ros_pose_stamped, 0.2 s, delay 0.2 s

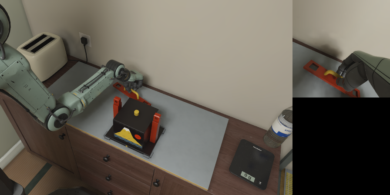R 644 -98 898, 3 -1 -100, 95 -30 4, 7, tips 19 42 148, 31 67 150, 8 69 149, -13 49 73. Base. Camera -177 -501 1798, 64 25 -72, 42 -90 7
pose: {position: {x: 0.6441, y: -0.0976, z: 0.8981}, orientation: {x: 0.806, y: 0.591, z: 0.010, w: 0.015}}
gripper: {position: 0.0070}
thumb: {thumb_x: 0.0190, thumb_y: 0.0418, thumb_z: 0.1482}
index: {index_x: 0.0308, index_y: 0.0672, index_z: 0.1500}
middle: {middle_x: 0.0075, middle_y: 0.0687, middle_z: 0.1494}
ring: {ring_x: -0.0135, ring_y: 0.0487, ring_z: 0.0731}
base: {forward: 0.0000, left: 0.0000, turn_left: 0.000}

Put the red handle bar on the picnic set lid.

pose: {position: {x: 0.6023, y: -0.1311, z: 0.9817}, orientation: {x: 0.754, y: 0.656, z: 0.011, w: 0.012}}
gripper: {position: 0.0000}
thumb: {thumb_x: 0.0205, thumb_y: 0.0567, thumb_z: 0.1436}
index: {index_x: 0.0294, index_y: 0.0592, index_z: 0.1470}
middle: {middle_x: 0.0071, middle_y: 0.0619, middle_z: 0.1464}
ring: {ring_x: -0.0135, ring_y: 0.0499, ring_z: 0.0696}
